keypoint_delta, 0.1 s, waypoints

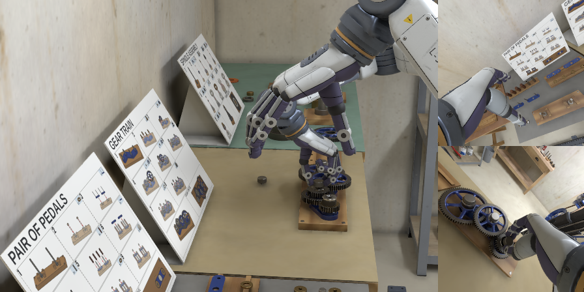R 220 640 1572, 0 100 0, 99 0 12, 20, tips 15 28 125, 24 64 125, 7 64 125, -10 40 66, -22 39 59. L 101 310 879, 0 100 0, 99 0 -13, 96, tips 15 12 123, 21 -106 124, 4 -106 125, -13 -107 122, -28 -104 102. Base. Camera 727, -1 33 94, 100 2 0

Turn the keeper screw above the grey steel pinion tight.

R500500500506501500497501498t500503499i500499500m499499500r500500499l501501499 L500500501 B500500500
